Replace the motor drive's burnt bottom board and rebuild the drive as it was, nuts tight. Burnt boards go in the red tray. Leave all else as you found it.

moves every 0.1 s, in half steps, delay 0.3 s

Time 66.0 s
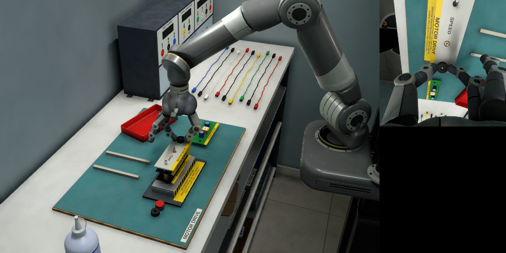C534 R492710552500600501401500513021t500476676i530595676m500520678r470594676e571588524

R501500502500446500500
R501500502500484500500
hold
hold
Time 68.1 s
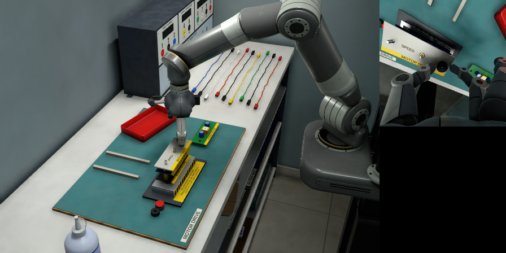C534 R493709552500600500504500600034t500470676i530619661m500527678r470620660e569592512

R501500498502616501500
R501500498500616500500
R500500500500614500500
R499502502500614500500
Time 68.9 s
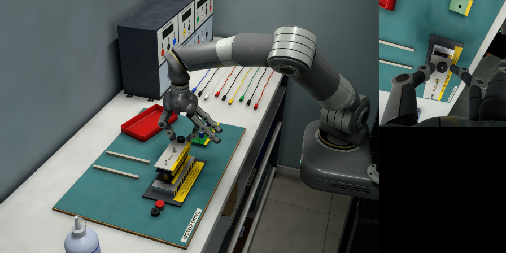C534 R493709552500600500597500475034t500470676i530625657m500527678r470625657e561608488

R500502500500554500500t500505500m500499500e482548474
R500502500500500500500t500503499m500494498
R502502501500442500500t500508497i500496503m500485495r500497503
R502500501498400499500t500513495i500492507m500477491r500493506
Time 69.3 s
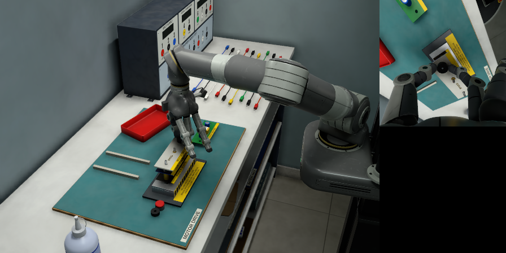C534 R493710552500600500545500410025t500474676i530625657m500523678r470625657e556622478

R501500502501384498500t500514495m500477491r500491508
R501500502500382500500t500516495i500492506r500492506
R501498502500384500500i500492506r500492506
R501498502500384500500i500492506r500493505
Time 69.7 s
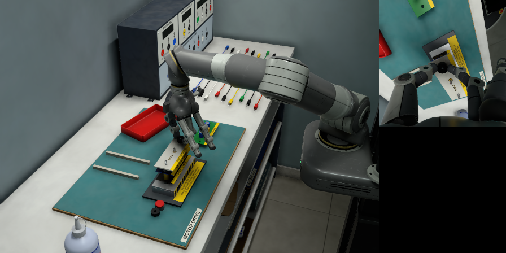C534 R493710552500600500572500431021t500476676i530621660m500520678r470622660e557618481

R502500501500386500500i500492505
R502500501500386500500
R502500501500386500500
R502500501500384500500t500515494i500494503r500502499
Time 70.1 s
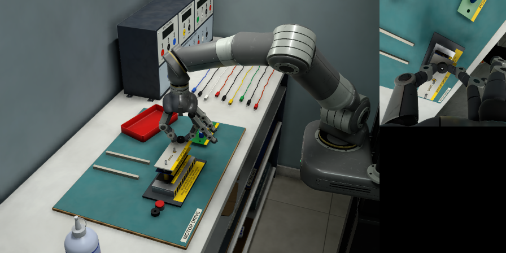C534 R493710552500600500599500515020t500476676i530612667m500520678r470608670e562604493

R502500501501384498500i500493504
R501500502501386498500
R501500502498388499500i500495503
R501500502498390499500e511486536
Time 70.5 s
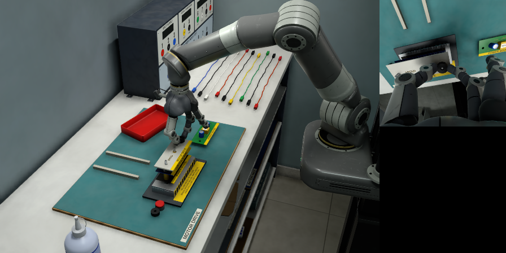C534 R492710552500600500550500587020t500476676i530605671m500520678r470606672e567595505

R501500502500390500500
R502500501500392500500
R501500502501394498500
R501500502501394498500
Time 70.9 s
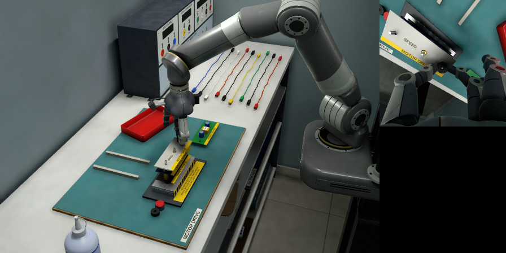C534 R492710552500600500465500594020t500476675i530598675m500520678r470608670e569591515

R501500502498394499500
R501500502498396499500
R501500502500396500500
R501500502501396498500e503496518
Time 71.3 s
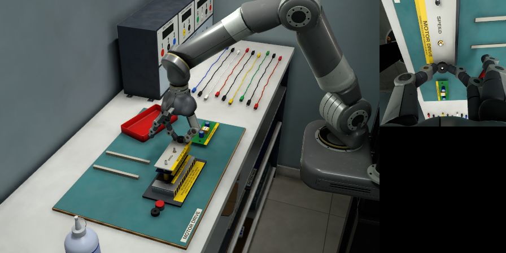C534 R492710552500600501404500527020t500476675i530597676m500520678r470608670e572588524

R501500502501416498500
R501500502500460500500
R501500502500490500500
hold
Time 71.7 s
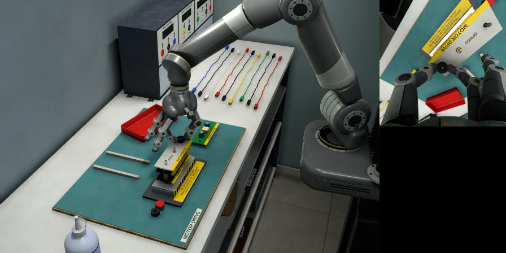C534 R492710552500600500410500457020t500476675i530597676m500520678r470608670e572588528

hold
Rt500508497m500487495
R501500502500512500500t500501500m500499500
R501498502500548500500t500499500m500501500
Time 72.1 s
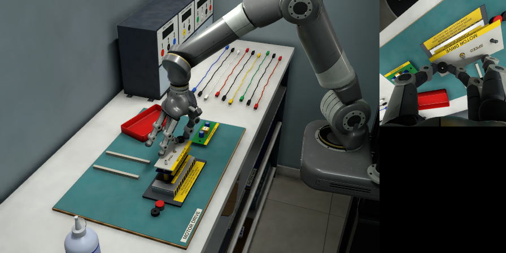C534 R492710552500600500419500441020t500476675i530597676m500520678r470608670e573587529

R499496502500586500500t500497500m500502500
R499498502501604498500t500496500m500502500
R500500500500606500500t500495500i500506496m500504500r500504497e492508471
R500500500500604500500t500495500i500515491m500505499r500509494
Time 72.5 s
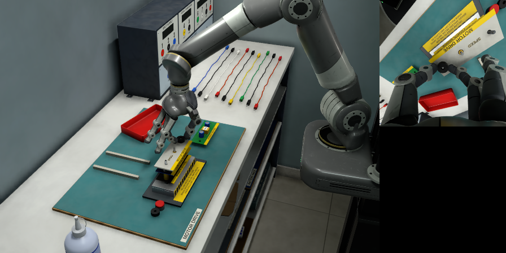C534 R492709552500600500407500463024t500475676i530597676m500523678r470608670e573587528

R502500501500606500500t500498500i500520487m500503499r500513490
R502500501500608500500i500516489m500501500r500509493
R502500501500608500500i500513490r500505495
R502500501500608500500i500509493r500505495e492510462
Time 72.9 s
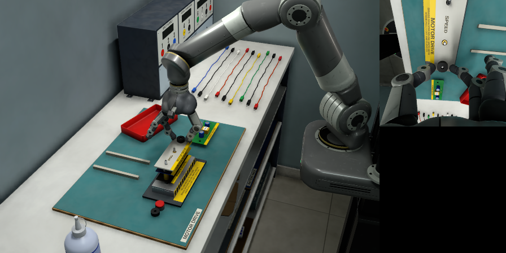C534 R492709552500600500414500551034t500470676i530610668m500527678r470616665e571589521

R500500500500610500500
R500500500502610501500
R500500500502612501500r500506494
R502500499500614500500
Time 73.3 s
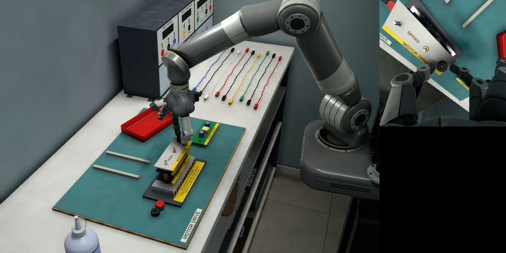C534 R493709552500600500482500598034t500470676i530624658m500527678r470618662e569591514

R501500498500614500500e483528448
R500502500502614501500i500500499
R500502500502614501500
R500500500500614500500i500501499
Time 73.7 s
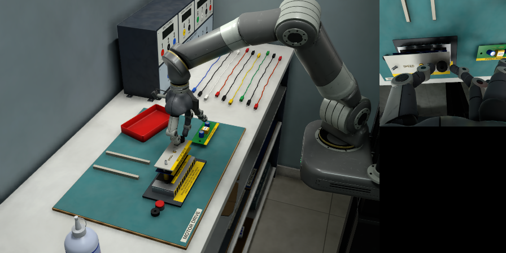C534 R493709552500600500556500583034t500470676i530624657m500527678r470619662e567594507

R500500500500616500500i500503497
R500500500500616500500i500503497
R501502498500614500500i500505496
R500504500500614500500t500505500i500504496m500495500
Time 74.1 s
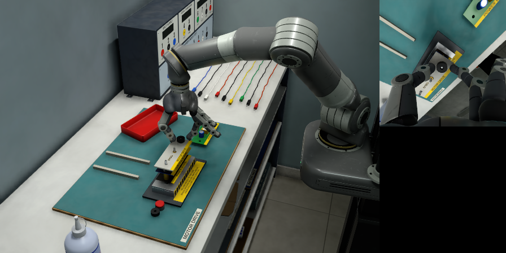C534 R493709552500600500600500508034t500470676i530621660m500527678r470619662e563602494

R500504500500614500500
R499504502500600500500i500503497m500495500
R500502500500554500500t500505500m500495500e482548476
R500500500501500498500t500505500
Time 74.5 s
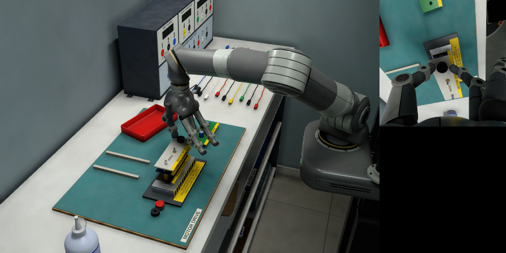C534 R493709552500600500568500427030t500472676i530622660m500525678r470619662e558616482

R502500501501442498500t500504499i500503497m500493498r500505496
R501500502500400500500t500509497i500499500m500485494r500501499
R501500502498384499500t500513494i500495504m500478490r500497503
R501500502500382500500i500494505m500479491r500493506
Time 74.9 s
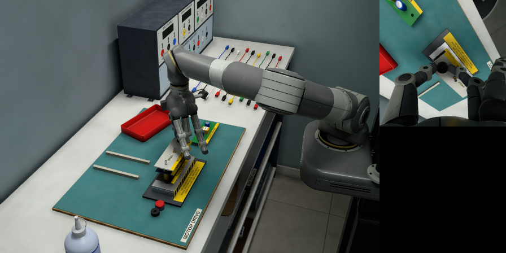C534 R493710552501600501548500412023t500475676i530621660m500522679r470619662e554626476

R501498502500384500500t500515494i500495504m500477491r500493505
R502498501500384500500t500515495i500496503r500493505
R500498500500386500500r500496503
R502498501500386500500i500497502
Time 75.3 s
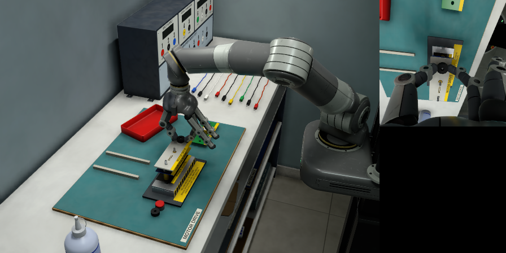C534 R493710552500600500598500481021t500476675i530613667m500520677r470615665e559611486

R502498501500384500500
R502498501498384499500
R502498501498384499500
R502500501500386500500i500499501r500499500e513480543
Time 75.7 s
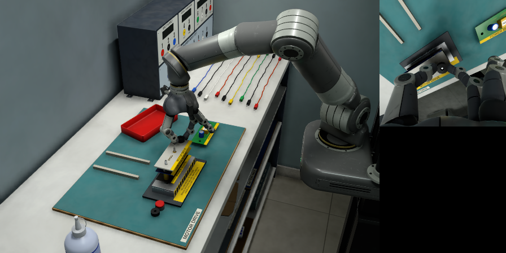C534 R492710552500600501568499573020t500476675i530609670m500519678r470609670e566597501

R502500501500390500500
R502498501500392500500
R501500502499390498500r500495503
R501500502499390498500i500501499r500493504
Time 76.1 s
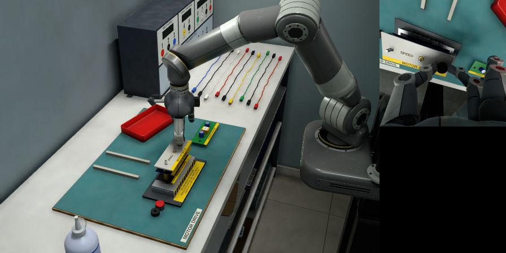C534 R492710552500600501486499599020t500476675i530608670m500520678r470607671e569592512

R502498501500392500500
R504500501500394500500
R503500503498396499500r500497501
R501500502499396498500e502496521
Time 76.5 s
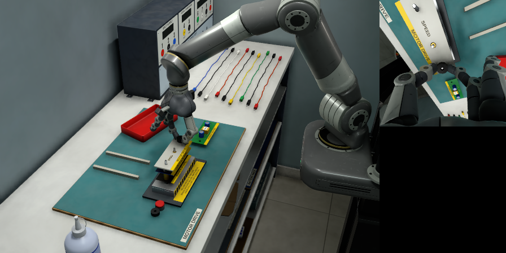C534 R492710552500600500422500563020t500476675i530605672m500520678r470602673e570590519

R501498502501396498500m500478491r500497501
R501496502500396500500r500496501
R501494502500416500500
R501494502500460500500
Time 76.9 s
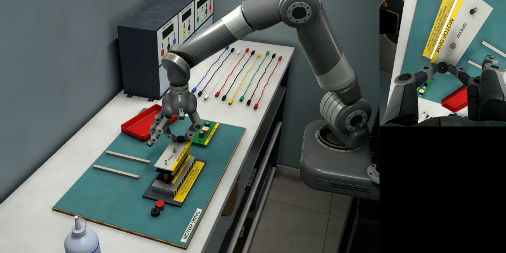C534 R492710552500600500401500487020t500476675i530603673m500520678r470598675e572588525

hold
Rt500514495m500479491
hold
R502500501500500500500
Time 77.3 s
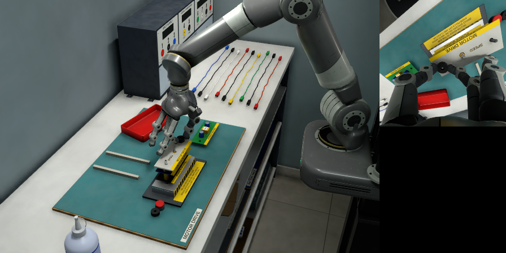C534 R492709552500600501419500441020t500476676i530603673m500520678r470595676e573587529

hold
hold
hold
R500500500500500500500
hold
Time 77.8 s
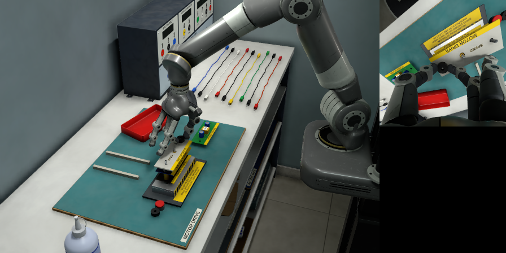C534 R492710552499600500419500442021t500477676i530603673m500520678r470595676e573587529

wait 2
R501498502t500510496i500504498m500485494
R501496502501508498500t500503499i500501499m500495498
R499496502501546498500t500499500i500499500m500501500
R499496502500586500500t500497500i500499501m500501500
R499498502500602500500t500497500m500502500
R502500501500604500500t500496500m500503500
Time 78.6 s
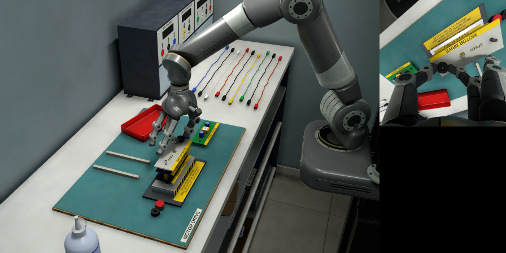C534 R492709552500600500415500448022t500476676i530604673m500522678r470595676e572588528

R502500501500606500500t500495500i500510493m500505500r500513493
R500500500500606500500t500497500i500515489r500520489e492506469
R500500500500606500500t500499500i500512491m500502500
R500500500500608500500i500511491r500517489
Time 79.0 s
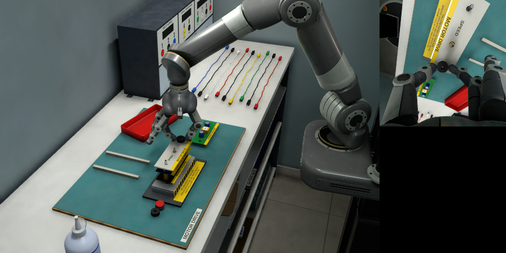C534 R492709552500600500401500513028t500473676i530604673m500524678r470595676e572588525

R502500501500610500500i500508493r500511492
R502500501502608501500i500507494r500508493
R500500500502610501500r500503497e491516456
R501500498500612500500r500505496
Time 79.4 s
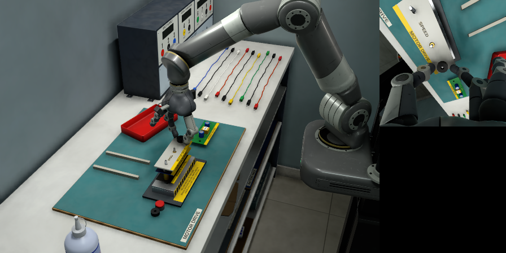C534 R492709552500600500443500582035t500470676i530617663m500528679r470616664e570590518

R500500500500614500500r500503497
R502500501500614500500r500504496
R500500500502614501500e483532443
R500500500502614501500
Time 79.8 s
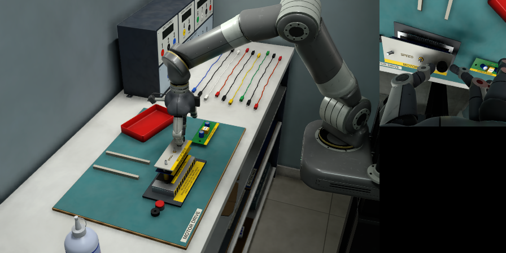C534 R493709552500600500536500593035t500470676i530624657m500528679r470622659e567594507

R501502498500616500500
R500502500500616500500
R500500500500614500500
R501502498500614500500
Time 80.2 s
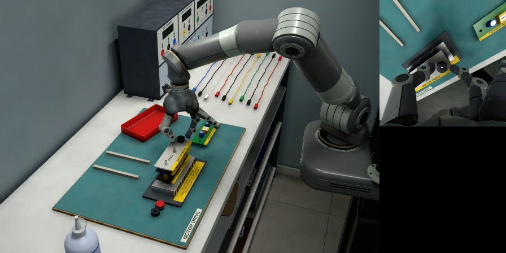C534 R493709552500600500591500541035t500470676i530624657m500528679r470624657e565600497

R500504500500614500500t500505500m500494500
R499504502500614500500
R499502502500598500500t500505500m500494500
R500502500500554500500t500505500m500495499e482548474
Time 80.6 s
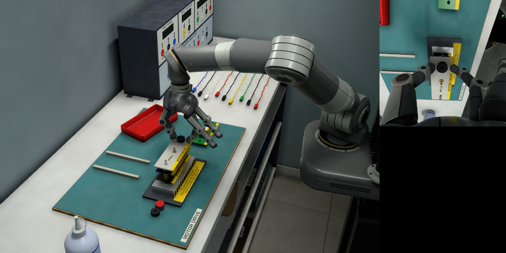C534 R493709552500600500589500453035t500470676i530624657m500528679r470625657e560611485

R500500500500500500500t500502499m500495498r500500501
R502500501500442500500t500507497i500496504m500487495r500495504
R502500501498400499500t500512495i500493506m500479492r500493506
R501500502501384498500t500514495m500477491r500490509
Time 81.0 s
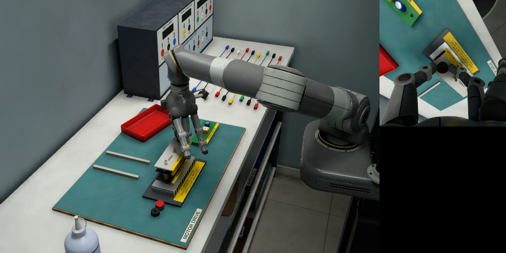C534 R493710552500600501540501408024t500475676i530624657m500522679r470625657e555625476

R501498502500384500500t500515495i500492506r500493505
R501498502500384500500i500492506r500495504
R499500502500384500500i500492506r500494504
R502498501500384500500i500492505r500493504
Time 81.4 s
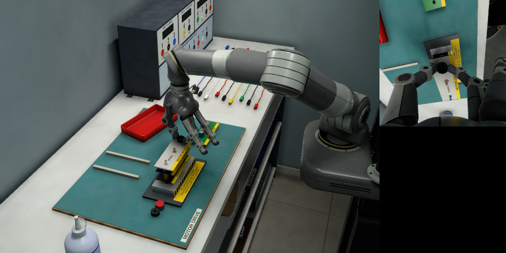C534 R493710552500600500592500460021t500476675i530618663m500520678r470615666e560611486

R502498501500384500500i500492505r500495503
R500500500500386500500i500492505r500495503
R502498501500386500500i500492504r500494503
R502498501500386500500
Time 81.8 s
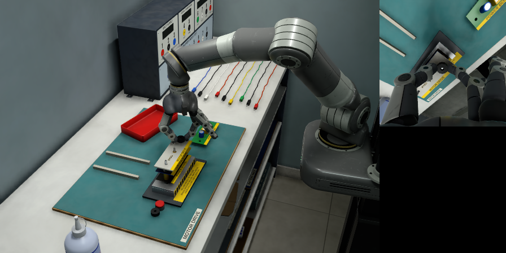C534 R493710552500600500593500537020t500476675i530610669m500519678r470608670e563601495

R502500501498386499500e512480545
R502500501499388498500i500495502r500496502
R502500501500390500500
R502500501500390500500
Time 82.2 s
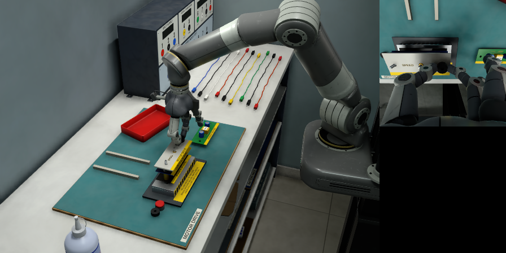C534 R492710552500600501530499595020t500476675i530600674m500520678r470601674e568594508

R502498501500390500500
R501500502499392498500
R501500502499396498500
R502500501500396500500
